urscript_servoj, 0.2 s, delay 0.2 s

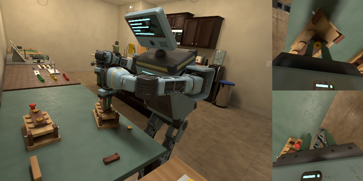R joints 126 106 -90 135 -84 101 -96, 271 -458 172, 0 0 -100, -82 -58 0, 45. L joints 114 -6 -93 87 -89 87 -165, 396 -119 107, 0 0 -100, 98 20 0, 25. Torso joints 436. Base. Camera 831 620 512, -64 -71 -31, -76 64 10
servoj([2.1976, 1.8445, -1.5656, 2.3505, -1.4600, 1.7675, -1.6683]) # right
rq_move(150) # right
servoj([1.9833, -0.0999, -1.6209, 1.5236, -1.5612, 1.5197, -2.8840]) # left
rq_move(197) # left
set_torso([0.436])
set_base([0.000, 0.000, 0.0000])

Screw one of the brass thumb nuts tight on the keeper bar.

servoj([1.9862, -0.1002, -1.6184, 1.5235, -1.5584, 1.5224, -2.8880]) # left
rq_move(171) # left
